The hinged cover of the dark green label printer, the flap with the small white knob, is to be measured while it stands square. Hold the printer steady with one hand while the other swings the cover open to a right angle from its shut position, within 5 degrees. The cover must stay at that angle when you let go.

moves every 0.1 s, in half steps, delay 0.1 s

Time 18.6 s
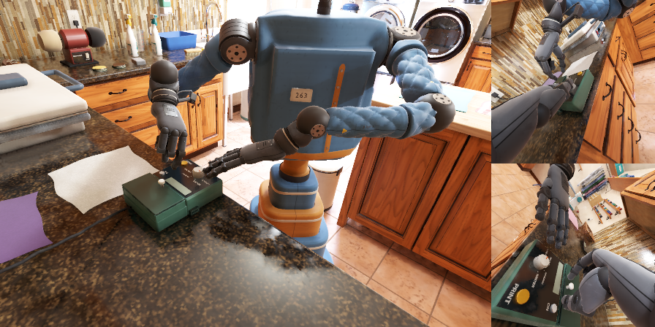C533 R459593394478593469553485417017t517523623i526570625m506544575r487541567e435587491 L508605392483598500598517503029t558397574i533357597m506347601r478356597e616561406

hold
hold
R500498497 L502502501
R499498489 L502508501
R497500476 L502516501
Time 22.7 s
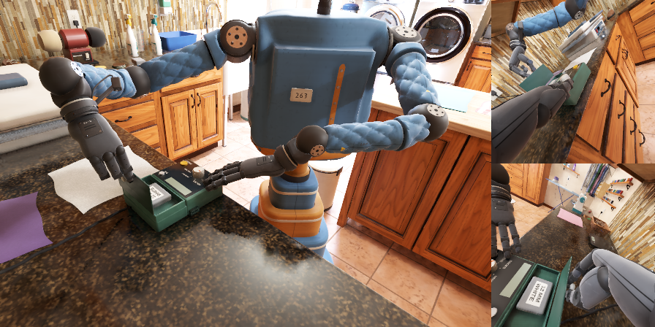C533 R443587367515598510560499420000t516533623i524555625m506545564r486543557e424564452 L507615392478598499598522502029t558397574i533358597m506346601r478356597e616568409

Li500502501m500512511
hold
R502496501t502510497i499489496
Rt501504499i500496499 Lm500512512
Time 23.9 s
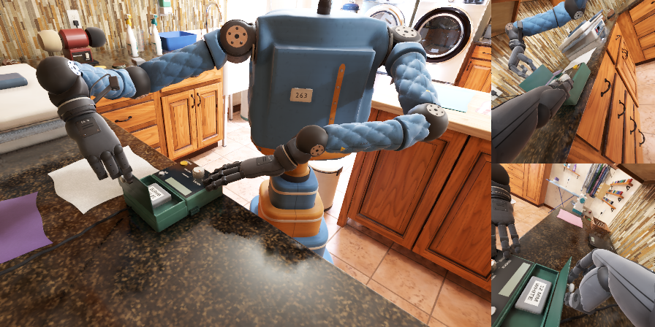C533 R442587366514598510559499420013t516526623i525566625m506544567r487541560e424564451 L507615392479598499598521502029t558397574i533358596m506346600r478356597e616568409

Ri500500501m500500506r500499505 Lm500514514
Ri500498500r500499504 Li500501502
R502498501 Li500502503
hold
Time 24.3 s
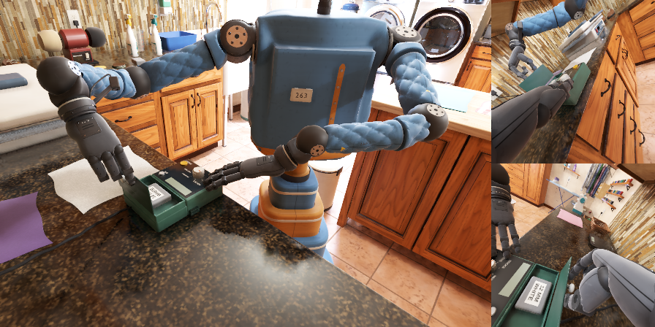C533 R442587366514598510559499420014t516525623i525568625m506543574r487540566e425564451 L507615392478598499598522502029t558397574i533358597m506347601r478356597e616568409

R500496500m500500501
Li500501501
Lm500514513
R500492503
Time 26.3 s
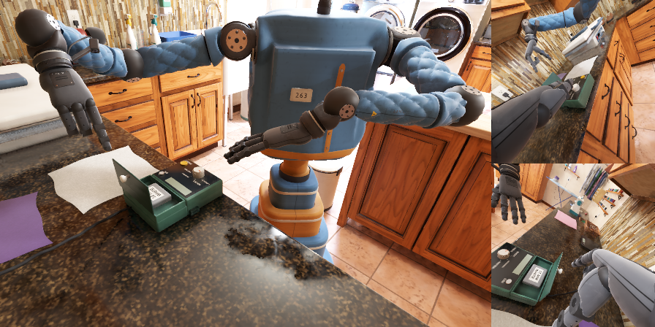C533 R427570377508600502559497420070t516487622i529604624m506544575r487540566e419554461 L521595392483598500598517503028t558397574i533358596m506348601r478356597e629555405

hold
R503498505
hold
hold
hold
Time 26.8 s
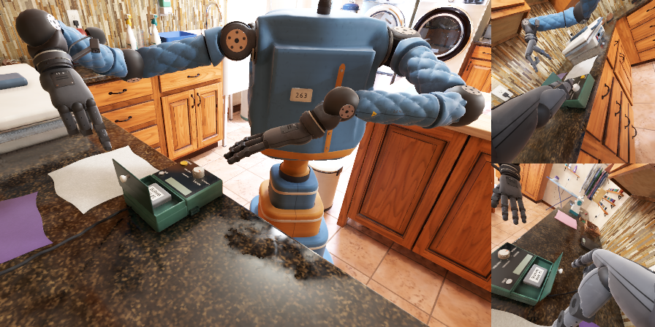C533 R427570377508600502559497420070t516487622i529604624m506544575r487540566e419554461 L521595392483598500598517503028t558397574i533358596m506348601r478356597e629555405

hold
hold
hold
hold
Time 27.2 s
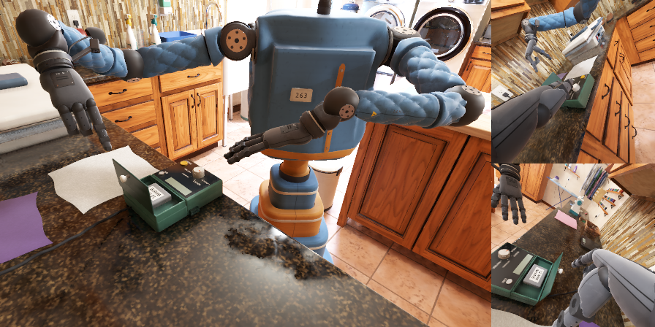C533 R427570377508600502559497420070t516487622i529604624m506544575r487540566e419554461 L521595392483598500598517503028t558397574i533358596m506348601r478356597e628555405

hold
hold
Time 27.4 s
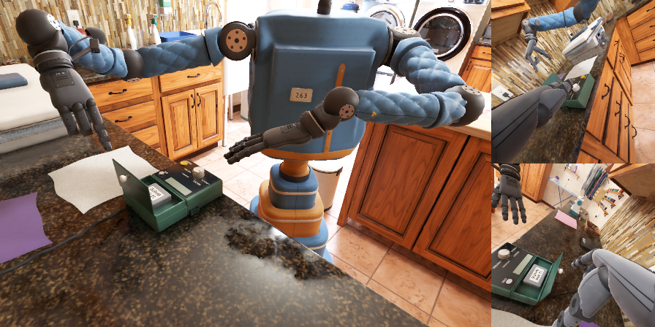C533 R427570377508600502559497420070t516487622i529604624m506544575r487540566e419554461 L521595392483598500598517503028t558397574i533358596m506348601r478356597e628555405

hold
hold
hold
hold
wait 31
done
